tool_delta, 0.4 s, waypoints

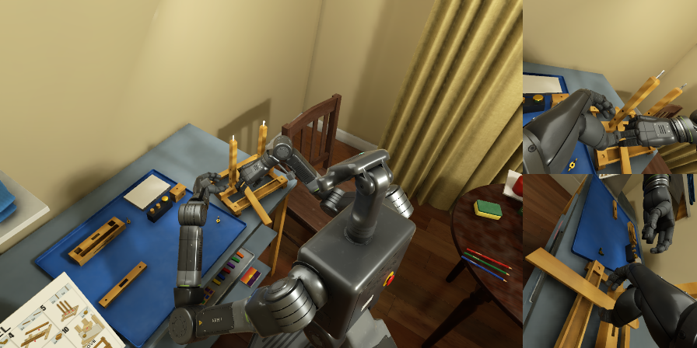R 27 1060 954, -16 96 22, -84 -2 -54, 42, tips 15 18 124, 24 75 125, 6 75 126, -10 41 66, -22 39 60. L -73 959 879, 69 41 60, 66 -2 -75, 32, tips 15 -23 125, 24 -70 126, 7 -70 126, -10 -41 66, -21 -39 60. Base. Camera 1137, 5 72 70, 100 -7 0

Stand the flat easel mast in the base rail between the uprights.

R506499524501500500499t500500500r500500500l501500499 L500500500500500500501t500500500i500500500m500500500r500500500l500500500
